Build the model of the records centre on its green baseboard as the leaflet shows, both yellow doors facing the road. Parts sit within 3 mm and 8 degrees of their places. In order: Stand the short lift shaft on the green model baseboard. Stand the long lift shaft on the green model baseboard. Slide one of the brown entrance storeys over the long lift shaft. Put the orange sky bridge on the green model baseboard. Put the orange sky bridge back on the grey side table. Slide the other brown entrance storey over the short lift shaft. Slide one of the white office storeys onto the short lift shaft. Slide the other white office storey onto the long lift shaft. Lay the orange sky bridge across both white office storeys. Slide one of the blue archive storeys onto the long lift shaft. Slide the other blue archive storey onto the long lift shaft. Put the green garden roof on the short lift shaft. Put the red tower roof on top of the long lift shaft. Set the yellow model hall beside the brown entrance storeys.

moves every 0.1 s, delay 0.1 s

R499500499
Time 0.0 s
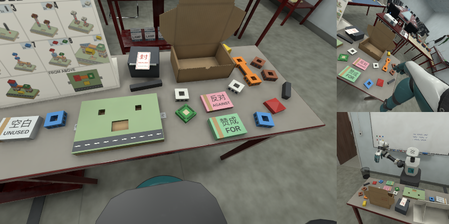C559 R594513289500600500485500599096t515488623i521606624m504606625r487607622l472604602e623522215 E491543

R499499499e501500501
R499495499e501496500
R499490498e502491500
R499485497501500500500e503488500
R498482498e503483500
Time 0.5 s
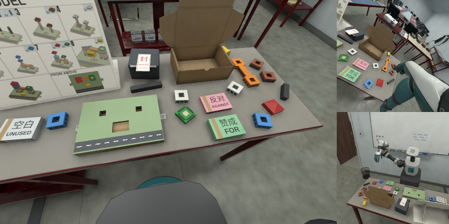C559 R594513290500600500485500599096t515488623i521606624m504606625r487607622l472604602e623521215 E491543

R498479499e501476496
R499475499e498466488
R499473499e494460483
R498475500e496465488
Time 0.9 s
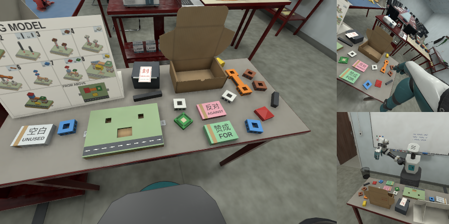C555 R593515295500600501484499599096t515488623i521606624m504606625r487607622l472604602e622522217 E491543

R498478500e501474496
R499480501e503479500
R499480501e502477498
R498479500e500474496
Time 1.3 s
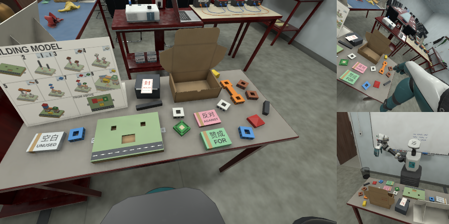C553 R592516301500600501484499599096t515488623i521606624m504606625r487607622l472604602e620519219 E491543

R498478500e499472494
R498479500e501475496
R499479500e500475496
R499480501e500476497
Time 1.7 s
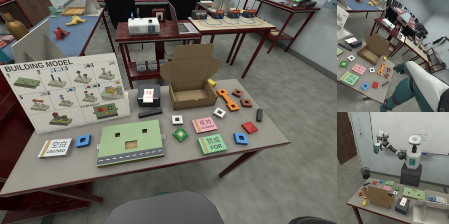C550 R591518306500600501484499599096t515488623i521606624m504606625r487607622l472604602e619518222 E491543

R498480500e500476497
R498479500e500474496
R498480500e500476497
R499481501e501477498
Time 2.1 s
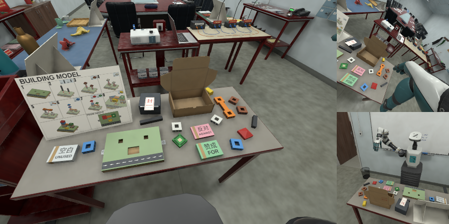C548 R590519309500600501484499599096t515488623i521606624m504606625r487607622l472604602e618515223 E491543

R498482501e501479499
R498480501e499475497
R498480501e500476498
R498480501e501478499
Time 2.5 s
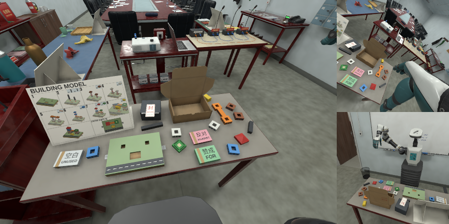C547 R590520313500600501484499599096t515488623i521606624m504606625r487607622l472604602e617514225 E491543

R499481501e501478500
R499481501e500477499
R498481501e500478499
R498481501e500478499
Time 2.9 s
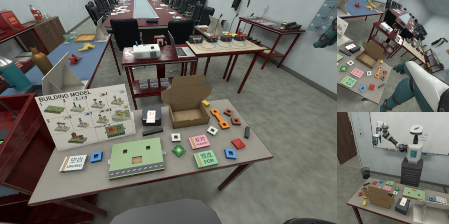C545 R589521316500600501484499599096t515488623i521606624m504606625r487607622l472604602e616514227 E491543

R499481501e500478499
R499482501e500479500
R498483500e501481500
R498484500e502484502
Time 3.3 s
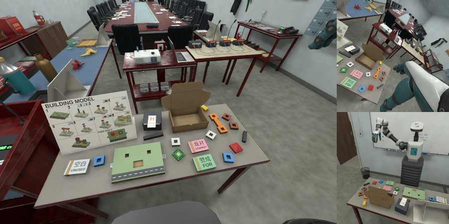C544 R589521318500600501484499599096t515488623i521606624m504606625r487607622l472604602e615513228 E491543

R498485501499500500500e504485503
R498488501e509493509
R498491501e509498508
R499495501e504499504
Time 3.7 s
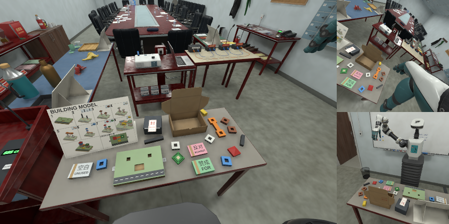C544 R589523320500600500484500599096t515488623i521606624m504606625r487607622l472604602e617515230 E491543

hold
hold
hold
hold
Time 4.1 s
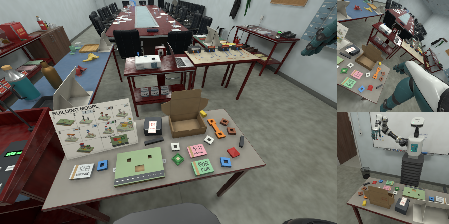C544 R589525320500600500484500599096t515488623i521606624m504606625r487607622l472604602e618517231 E491543

hold
R499500501
R501501505500502501500
R506504512500506503500
R512507520499511505500
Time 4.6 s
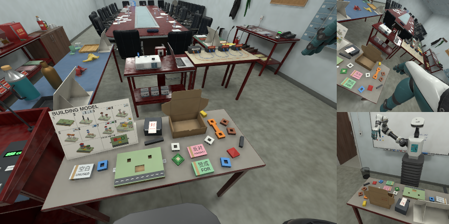C544 R589524321499600500485500599096t515488623i521606624m504606625r487607622l472604602e618517232 E491543

R518512528498515508500
R524519534498520510500
R529527538497524512500
R534536541496528513500
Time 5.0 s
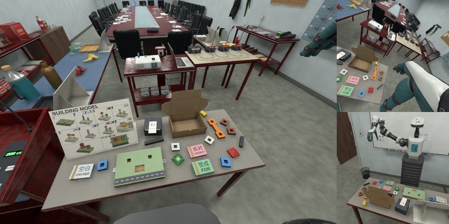C544 R597530332487599499507502600096t515488623i521606624m504606625r487607622l472604602e621523241 E491543

R538545541494531513500
R540556538493533513500
R540564532493535512500
R538570527492535510500e499548525
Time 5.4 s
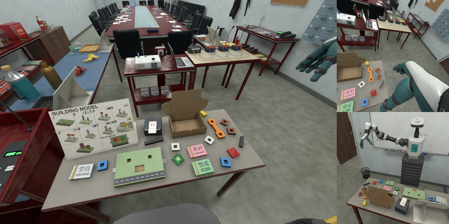C544 R612548348467594501547516587096t515488623i521606624m504606625r487607622l472604602e623537254 E491543

R535572519491534508500e497535515
R532570509491531505500e496534512
R526564503492527504500
R520553499493522502500
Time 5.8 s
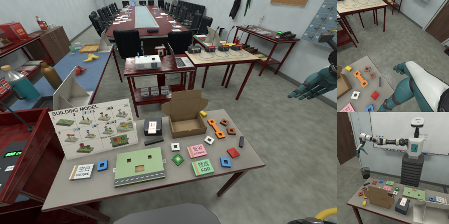C544 R627578357456590508578534552096t515488623i521606624m504606625r487607622l472604602e622556263 E491543

R514541497495517501500
R507525497497510500500
R502510497
R499503499
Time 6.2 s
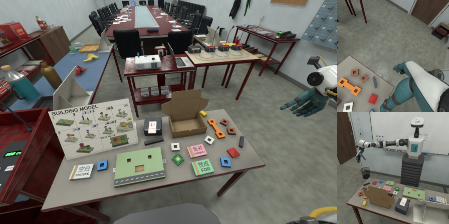C544 R634594357456589512587539530096t515488623i521606624m504606625r487607622l472604602e620565265 E491543

hold
hold
hold
hold
R498499499
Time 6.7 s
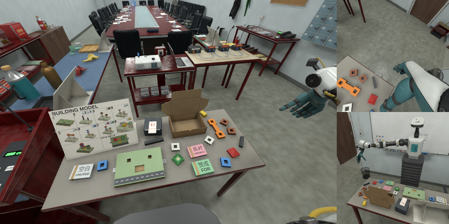C544 R634596357457589512588539528096t515488623i521606624m504606625r487607622l472604602e620565265 E491543

hold
R498500499
hold
hold
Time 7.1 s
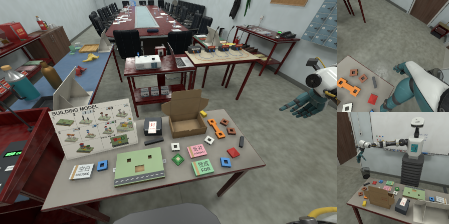C544 R634596356457589512588539528096t515488623i521606624m504606625r487607622l472604602e621564265 E491543

E499500
E486503
E459508
E431514
E417517
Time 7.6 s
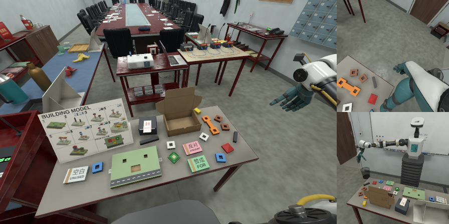C545 R622595368456589508585539536096t515488623i521606624m504606625r487607622l472604602e617564276 E486544

E427516
E453510
hold
hold
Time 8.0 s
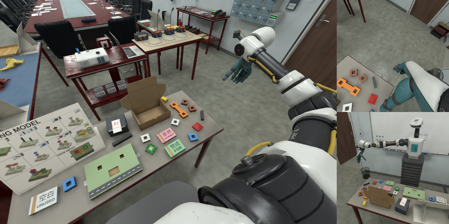C548 R580594397455589496572539557096t515488623i521606624m504606625r487607622l472604602e600563307 E470548

hold
hold
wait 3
Ri499500500m500490500r500497501
Ri497500500m500466493r500476499l501488505
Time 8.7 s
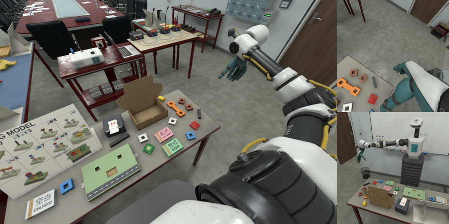C548 R575594400455589494570539560096t515488623i521606624m504606625r487607622l472604602e598562310 E469548

Ri495500500m501446471r501442481l504457504
Ri495500500m502452457r502441455l507438480
Rm502475463r503464450l505452456
Rm501493481r501490469l502480458
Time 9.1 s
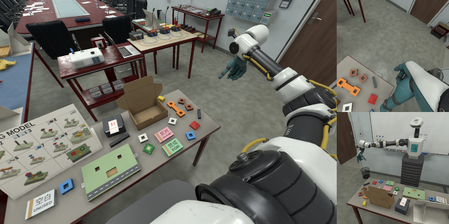C548 R575594400455589494570539560073t515488623i516605624m505547589r489543589l478547595e598562310 E469548

Rm500498493l500499477
Rm500499495r500500498l500501493
Rm500500496r500501496l501501497
Rr501500498
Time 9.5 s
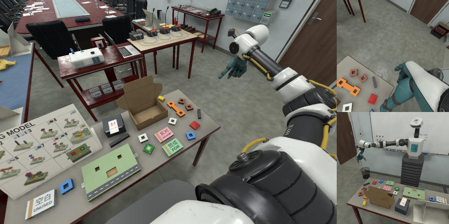C548 R575594400456589494570539560071t515488623i515605624m506543576r490539570l478539561e598562310 E469548

Rr500500498
Rr500500499
hold
R498504499500502498500t500510502i500484502r500501499
R495512498501504496500t500512502i500482502
R491523498502506494500t500513501i500486501
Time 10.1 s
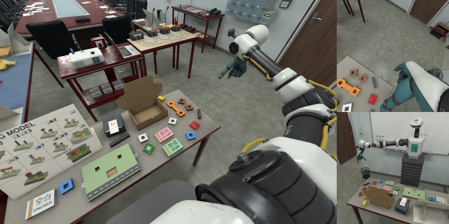C548 R575594400456590495571538559067t515490624i515601625m506544574r490540567l479539560e597564310 E469548

R489533498503510492500t500510500i500489500
R485539498505513491500t500509500i500489500
R485540497507514492500t500509500i500490500
R486538496508515494500t500509500i500489500
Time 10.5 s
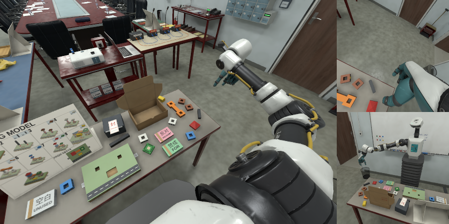C548 R571607400466594504582527550042t515506625i515581626m506544574r490540566l479540560e593577310 E469548

R487538496509515495500t500508500i500494500
R487536496510515497500t500509500i500495500
R487534496511515498500t500509500
R488533496511515498500t500506499i501490498m500500499r500500499l500500499
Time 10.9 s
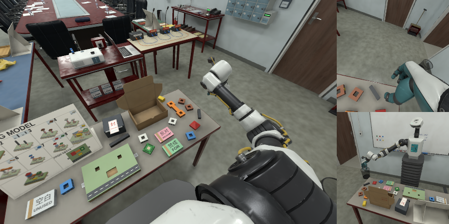C548 R566623399476594523593516533027t515516625i515572626m506544574r490540566l479540560e583596306 E469548

R488534497511515498500i500499499m501500500l500499500
R488534497511514498500t500501500m500500501
R488536497512514498500m500500501
R489538497512514497500
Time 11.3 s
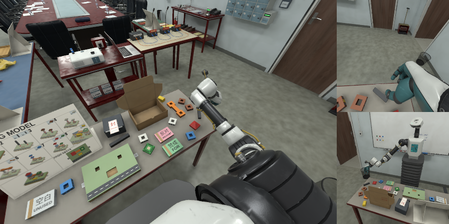C548 R561637399485589542598510514019t515522624i516569625m507544574r490540566l479539560e569612300 E469548

R488542498512513496500r500500501
R488546499511511495500
R490548501510508495500
R493542503507505496500
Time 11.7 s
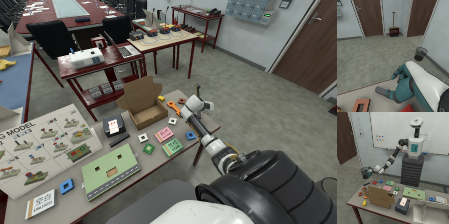C548 R558652399497582557600505498019t515522625i515570625m506544575r490540566l479539560e553622295 E469548

R496532503504503497500
R498520502
R500510501501500500500
R500503500
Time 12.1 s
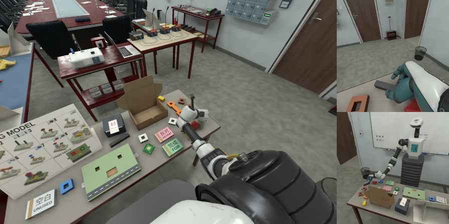C548 R556669400506577563600500492019t515522625i515570625m506544575r490540566l479539560e545624295 E469548

R500501499
hold
hold
R501508504
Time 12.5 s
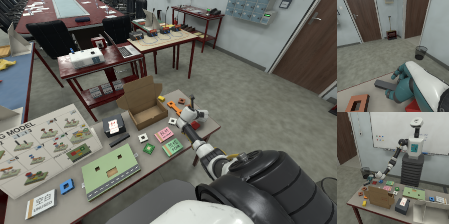C548 R556669401505577564600500492019t515522625i515570625m506544575r490540566l479539560e545624295 E469548

R502515508
R501517507501500499500
R500513503
R500508500
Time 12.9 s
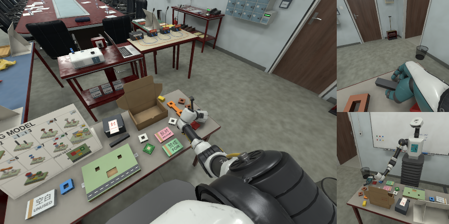C548 R556674403505577564600500492019t515522625i515570625m506544575r490540566l479539560e542622297 E469548

hold
hold
Rt499507500i500496501
Rt499513500i500490501
Ri500489500
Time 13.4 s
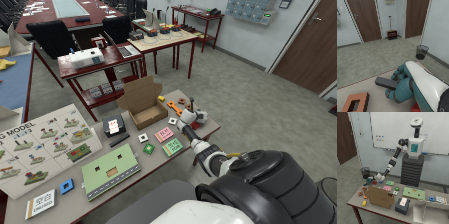C548 R556676403505576564600500492019t516522625i515570625m506544575r490540566l479539560e541622298 E469548

Rt499507498i500494498m500500499r500500499
Rt501519493i503482493m500500497r500500497l500501498
Rt502526489i505476490l501500497
R499499500t501521493i503481494m500500497r500500497l501501497
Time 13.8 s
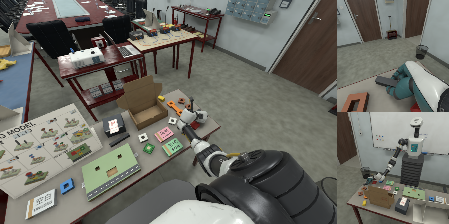C548 R556676403506576564600500492006t516532624i515562625m506544574r490540565l479539559e541622298 E469548

R499493499t500517495i499483494m500500497r500500497l501501497
R499487499t502521492i498479491m500500497r500500497
R500480500500500500500t504517494i502483493m500500497r500500497l500500498
R499477500i503484494m500500497r500500497l500500498
